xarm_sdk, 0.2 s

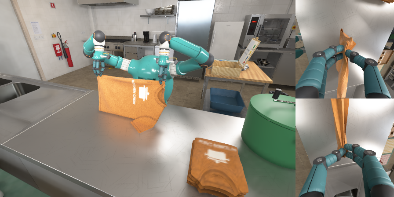R 487 -209 265, 24 0 -97, 97 0 24, 0, tips 0 -6 143, 12 7 145, -12 8 145. L 487 215 265, 25 0 -97, 97 1 25, 1, tips 0 9 143, 12 -8 145, -12 -9 145. Base. Camera 1237 402 576, -83 -30 -48, -34 94 -1
right.set_servo_cartesian([486.9, -209.5, 264.6, 165.9, -0.1, 90.3])
right.set_gripper_position(0)
right.move_thumb(0.0, -6.2, 142.8)
right.move_index(11.5, 6.8, 145.0)
right.move_middle(-11.5, 8.4, 145.2)
left.set_servo_cartesian([486.8, 214.7, 265.2, 165.8, 0.0, 90.3])
left.set_gripper_position(3)
left.move_thumb(0.0, 8.8, 143.3)
left.move_index(11.5, -8.5, 145.0)
left.move_middle(-11.5, -9.1, 145.3)
base.move(0.0, 0.0, 0.0)

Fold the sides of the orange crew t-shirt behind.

right.set_servo_cartesian([476.8, -209.4, 287.8, 164.2, 0.0, 90.3])
right.set_gripper_position(1)
right.move_thumb(0.0, 10.0, 133.8)
right.move_index(11.5, -6.5, 138.8)
right.move_middle(-11.5, -6.5, 138.2)
left.set_servo_cartesian([476.1, 214.8, 288.6, 163.8, 0.0, 90.4])
left.set_gripper_position(0)
left.move_thumb(0.0, -8.2, 134.6)
left.move_index(11.5, 5.0, 138.9)
left.move_middle(-11.5, 4.5, 138.6)
base.move(0.0, 0.2, 0.0)
